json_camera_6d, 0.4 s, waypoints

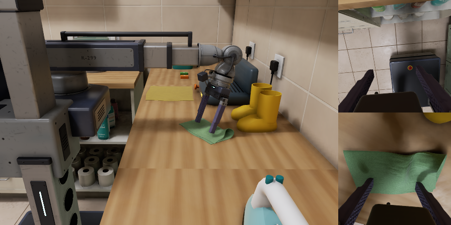R 122 39 875, -31 92 24, 41 35 -84, 80. L -673 -126 1303, 0 92 39, 100 1 -1, 80. Camera 1260, 0 -92 -39
{"right": {"position": [0.122, 0.039, 0.875], "rotation": [0.858, 0.157, 0.489, 0.413, 0.355, -0.839], "gripper": 0.080}, "left": {"position": [-0.673, -0.126, 1.303], "rotation": [0.010, -0.386, 0.922, 1.000, 0.005, -0.008], "gripper": 0.080}}

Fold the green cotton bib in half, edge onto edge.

{"right": {"position": [0.126, 0.041, 0.873], "rotation": [0.844, 0.133, 0.519, 0.452, 0.343, -0.823], "gripper": 0.051}, "left": {"position": [-0.673, -0.127, 1.303], "rotation": [0.010, -0.386, 0.923, 1.000, 0.005, -0.009], "gripper": 0.080}}
